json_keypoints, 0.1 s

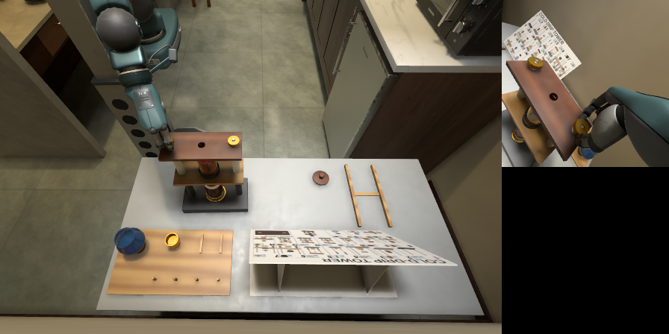R 229 -522 325, 0 -1 -100, 28 -96 1, 12, tips 8 27 124, 20 64 126, 6 44 70. Base. Camera 425 -889 787, 1 53 -85, 100 -2 -1
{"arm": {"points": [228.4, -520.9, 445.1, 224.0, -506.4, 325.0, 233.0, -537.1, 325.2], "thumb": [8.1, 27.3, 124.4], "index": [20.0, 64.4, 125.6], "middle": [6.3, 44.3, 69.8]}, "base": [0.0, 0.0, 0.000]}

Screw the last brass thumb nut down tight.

{"arm": {"points": [228.0, -520.9, 445.4, 225.3, -512.1, 325.3, 230.9, -531.3, 325.4], "thumb": [16.0, 31.9, 123.4], "index": [15.5, 60.9, 124.6], "middle": [6.3, 44.3, 69.4]}}
